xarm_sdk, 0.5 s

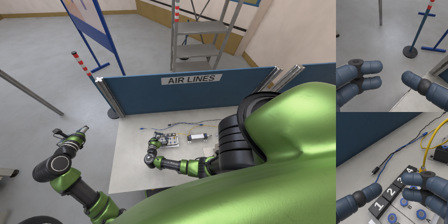R 406 -153 105, 37 -84 -40, -92 -38 -6, 24, tips 0 -21 129, 12 20 131, -12 20 131. L 506 310 400, 75 34 -57, 42 -91 0, 24, tips 0 21 129, 12 -20 130, -12 -20 130. Base. Camera 95 -30 949, 49 -24 -84, -44 -90 0
right.set_servo_cartesian([406.3, -152.8, 105.5, -171.9, -66.4, -75.2])
right.set_gripper_position(163)
right.move_thumb(0.0, -21.2, 129.4)
right.move_index(11.5, 19.9, 130.8)
right.move_middle(-11.5, 20.2, 130.6)
left.set_servo_cartesian([506.4, 310.0, 400.4, 179.5, -55.1, 25.3])
left.set_gripper_position(159)
left.move_thumb(0.0, 20.7, 129.0)
left.move_index(11.5, -20.0, 130.2)
left.move_middle(-11.5, -20.0, 130.2)
base.move(0.0, 0.0, 0.0)

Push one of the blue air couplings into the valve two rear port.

right.set_servo_cartesian([484.2, -94.1, 93.6, -167.2, -37.3, -95.2])
right.set_gripper_position(164)
right.move_thumb(0.0, -21.2, 129.6)
right.move_index(11.5, 19.9, 130.7)
right.move_middle(-11.5, 20.2, 130.5)
left.set_servo_cartesian([506.7, 310.2, 400.1, 179.4, -55.1, 25.4])
left.set_gripper_position(162)
left.move_thumb(0.0, 21.0, 129.1)
left.move_index(11.5, -20.3, 130.3)
left.move_middle(-11.5, -20.3, 130.3)
base.move(0.2, 0.1, 0.0)
